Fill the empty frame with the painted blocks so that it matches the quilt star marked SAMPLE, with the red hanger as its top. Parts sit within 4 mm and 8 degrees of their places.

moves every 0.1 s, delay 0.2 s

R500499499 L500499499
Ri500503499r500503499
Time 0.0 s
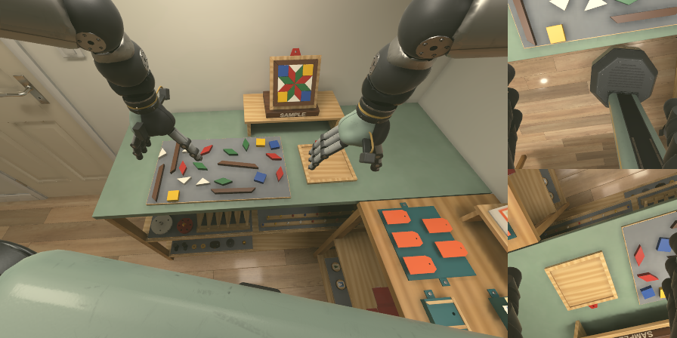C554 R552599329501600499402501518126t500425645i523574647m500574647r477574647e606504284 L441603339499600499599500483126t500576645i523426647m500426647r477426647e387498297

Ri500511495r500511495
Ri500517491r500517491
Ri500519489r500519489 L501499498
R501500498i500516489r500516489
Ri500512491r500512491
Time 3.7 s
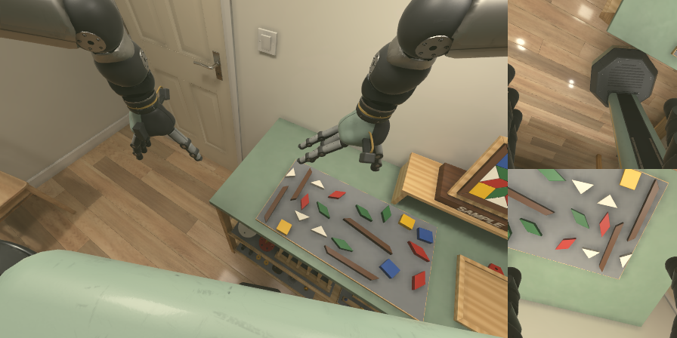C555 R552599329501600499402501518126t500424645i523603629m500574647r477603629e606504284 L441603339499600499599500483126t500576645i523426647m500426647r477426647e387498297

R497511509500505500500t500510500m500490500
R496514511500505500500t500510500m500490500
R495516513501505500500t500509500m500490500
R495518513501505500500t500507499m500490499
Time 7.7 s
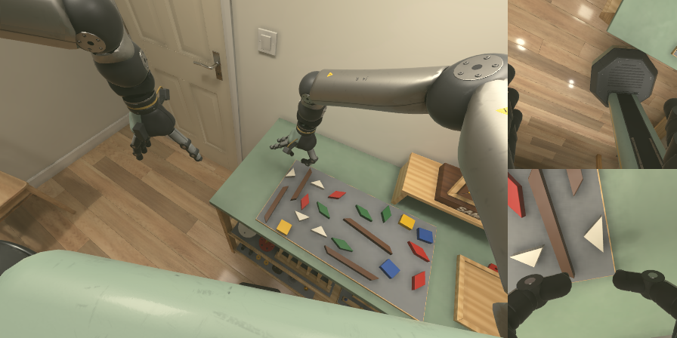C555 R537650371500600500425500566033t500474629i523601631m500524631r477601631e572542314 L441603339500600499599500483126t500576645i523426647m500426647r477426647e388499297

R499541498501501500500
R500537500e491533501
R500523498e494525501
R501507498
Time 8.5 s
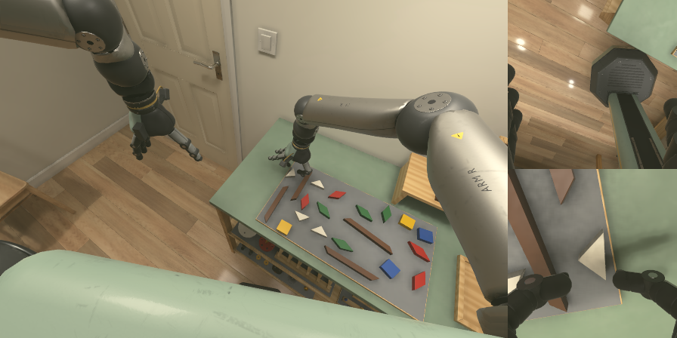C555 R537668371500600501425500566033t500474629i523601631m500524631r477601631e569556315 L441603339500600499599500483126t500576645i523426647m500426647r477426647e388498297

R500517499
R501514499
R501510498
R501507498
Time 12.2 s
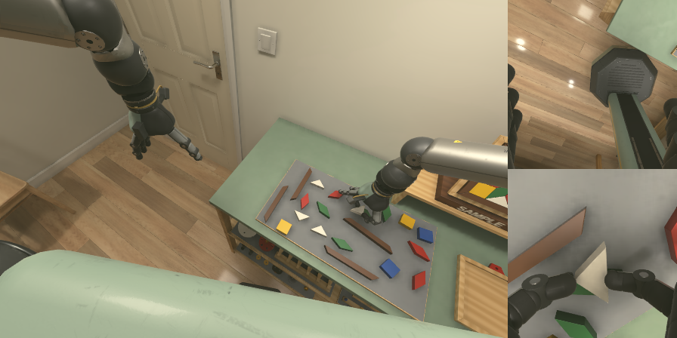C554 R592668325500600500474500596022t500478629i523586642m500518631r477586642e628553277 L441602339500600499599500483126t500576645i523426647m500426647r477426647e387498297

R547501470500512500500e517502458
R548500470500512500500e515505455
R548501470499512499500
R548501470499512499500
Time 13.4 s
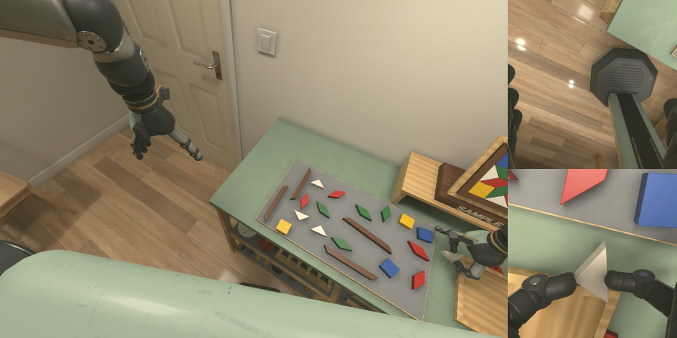C554 R654670288500600500528500596022t500478629i523586642m500518631r477586642e642554229 L441602339499600499599500483126t500576645i523426647m500426647r477426647e387498298

R542500472500512499500
R536499475500512500500
R527499480500510500500
R517499486500506499500
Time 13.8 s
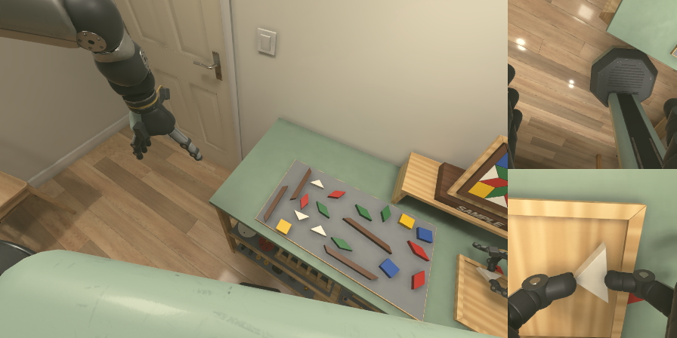C554 R674671275500600500545500589022t500478629i523586642m500518631r477586642e642554224 L441602339499600499599501483126t500576645i523426647m500426647r477426647e387498298

R508499493500503499500
hold
hold
hold
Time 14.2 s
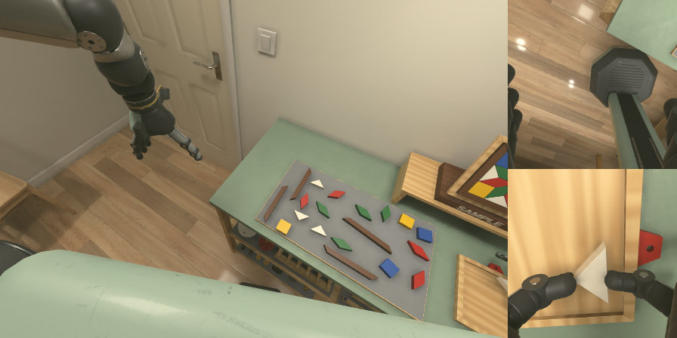C554 R683671269500600500554500584022t500478629i523586642m500518631r477586642e642555224 L441602339499600499599501483126t500576645i523426647m500426647r477426647e387499298

hold
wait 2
R497499500t500503499m500493496
hold
hold
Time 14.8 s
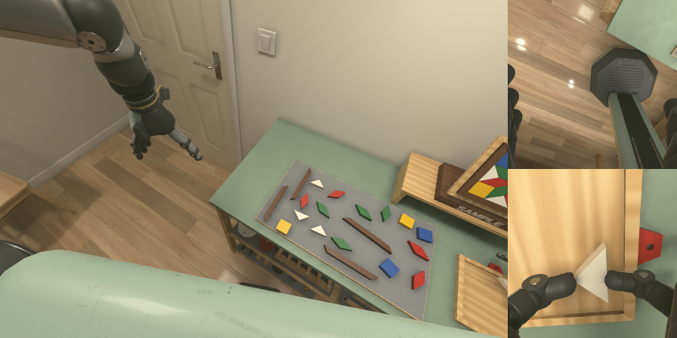C554 R683671269500600500554500584022t500478629i523586642m500518631r477586642e642555224 L441602339499600499599501483126t500576645i523426647m500426647r477426647e387498298

R499498499
hold
hold
R497502501
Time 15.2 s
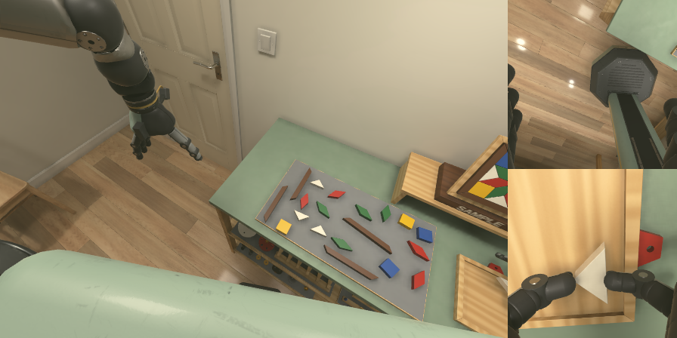C554 R682671269500600500554500584022t500477630i523586642m500517630r477586642e642555224 L441602339499600499599501483126t500576645i523426647m500426647r477426647e387498298

R495506503499499501500
R496508503
R498507501500499500500
R499506499
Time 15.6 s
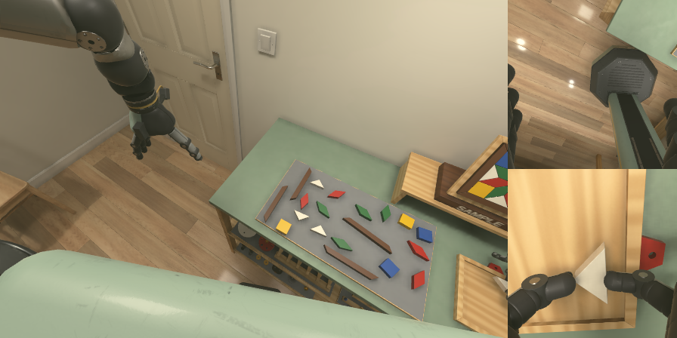C554 R681672270499600499554501584022t500477630i523586642m500517630r477586642e642555226 L441602339499600499599501483126t500576645i523426647m500426647r477426647e387498298

R499506498m500495497
R499504499
R499502499
hold
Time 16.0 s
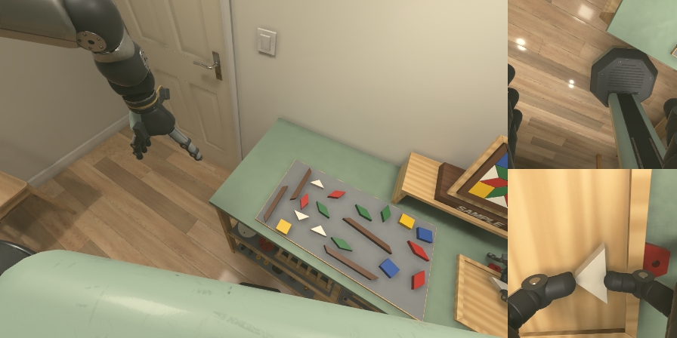C554 R681676270499600499553501585022t500477630i523586642m500517630r477586642e642556228 L441602339499600499599501483126t500576645i523426647m500426647r477426647e387498298

hold
hold
R499500500t500502499i500503498m500497499r500503498
Rt500501500i500501500m500499500r500501500
Rt500499500m500501500
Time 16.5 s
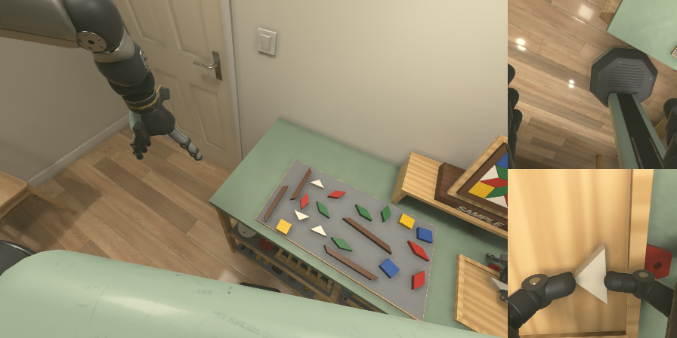C554 R681677270499600499553501585022t500477630i523586642m500517630r477586642e642557228 L441602339499600499599501483126t500576645i523426647m500426647r477426647e387498298

R499499499
Rt500498500m500502500
R499498499t500496499i500507495m500506500r500507495
R499494499t500497499i500510493r500510493
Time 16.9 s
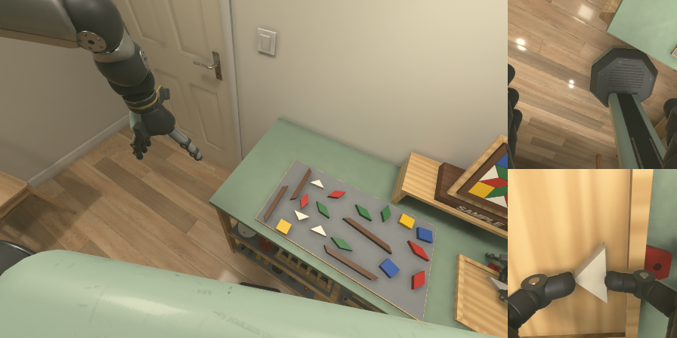C554 R681677270499600499553501585023t500477630i523587642m500518630r477587642e642557229 L441602339499600499599501483126t500576645i523426647m500426647r477426647e387498298

R498489499i500510493r500510493
R494485501500496500500i500509493r500509493
R488484503500490500500
R478485507500480499500i500504496r500504496
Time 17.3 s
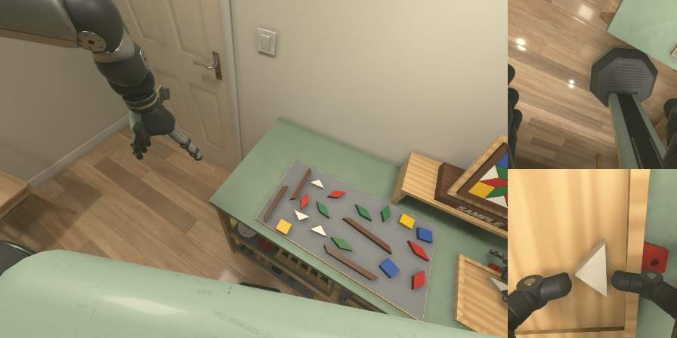C554 R681675270499600499553501585031t500474629i523595635m500523630r477595635e642556227 L441602339499600499599501483126t500576645i523426647m500426647r477426647e387498298

R468488509500472499500t500501501i500503497m500501501r500503497
R458491513500468500500i500503497r500503497
R451493515500466500500
R449496517500466500500
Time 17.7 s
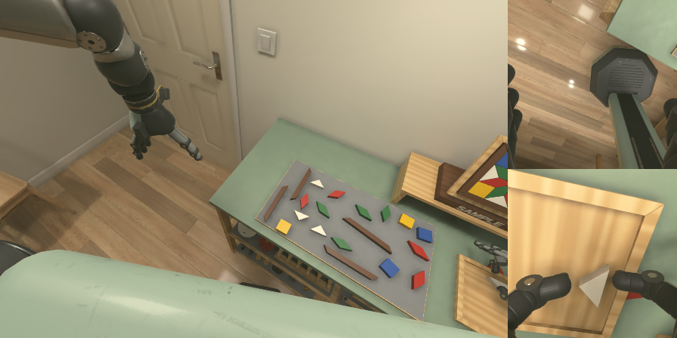C554 R671669274500600499522501598032t500474629i523599633m500524630r477599633e641554222 L441602339499600499599501483126t500576645i523426647m500426647r477426647e387498298

R450498515500466500500
R448499516500465500500
R449499516500466500500i500504496r500504496
R449499516500466501500
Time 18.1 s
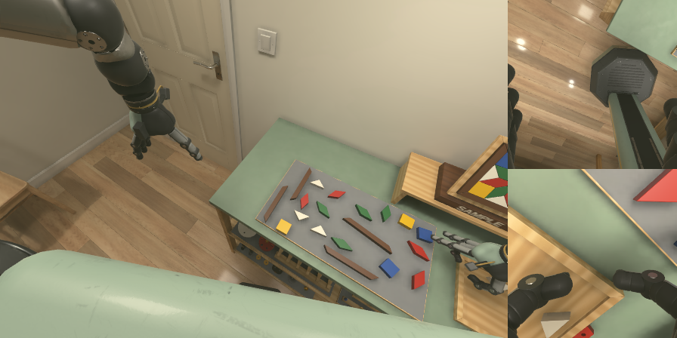C554 R652668280501600499477501597032t500474629i523600632m500524631r477600632e642554221 L441602339499600499599501483126t500576645i523426647m500426647r477426647e387498298

R449499516500466501500e502501523
R448499516500466500500e501500527
R449498517501466500500e499501532
R449499515500466500500
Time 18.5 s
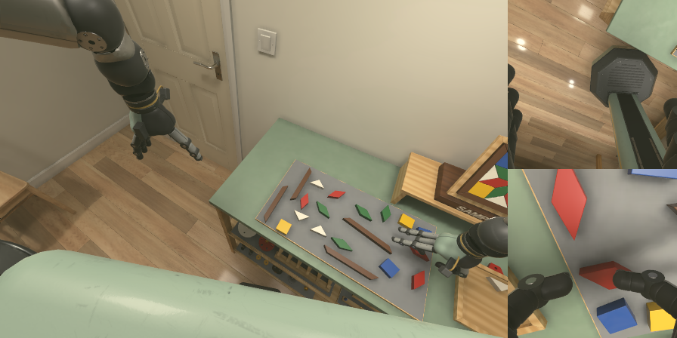C554 R627668289501600500427501568032t500474629i523600632m500524631r477600632e642555228 L441602339499600499599501483126t500576645i523426647m500426647r477426647e387499298

R449499515500466500500
R449499515500466500500
R449499516500467501500
R448499516500466501500e486502549
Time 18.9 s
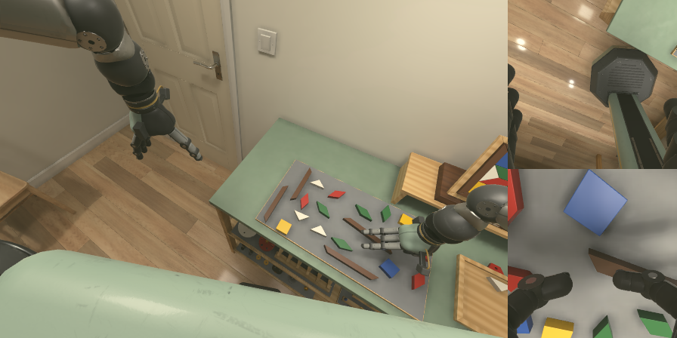C554 R606668295501600500403501523032t500474629i523600632m500524631r477600632e641555242 L441602339499600499599501483126t500576645i523426647m500426647r477426647e387498298

R449499516500466500500
R450499516500466500500
R449499516500466500500
R449499516501465500500
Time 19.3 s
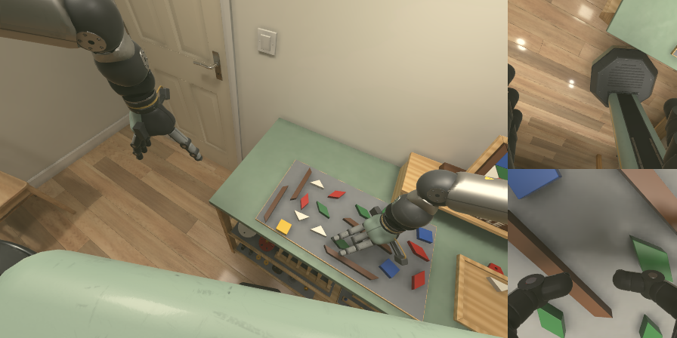C554 R584668303500600500404500473032t500474629i523600632m500524631r477600632e635557262 L441602339499600499599501483126t500576645i523426647m500426647r477426647e387498298

R451499514501466500500e467501546
R456499512500467500500
R463498511500469500500
R475499508500477501500
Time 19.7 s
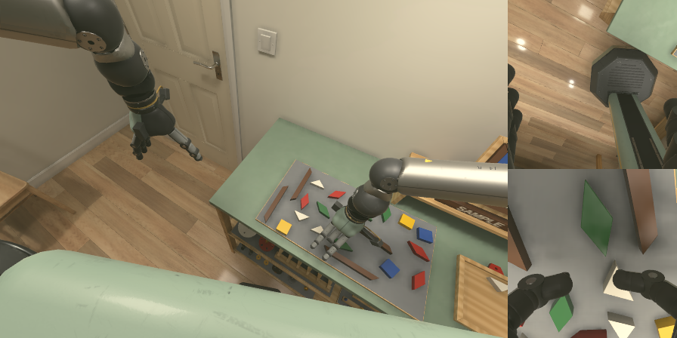C554 R566668309500600501426501433032t500474629i523600632m500524631r477600632e623559283 L441602339499600499599501483126t500576645i523426647m500426647r477426647e387498297

R486499504500486501500
hold
R499499499500498500500
hold
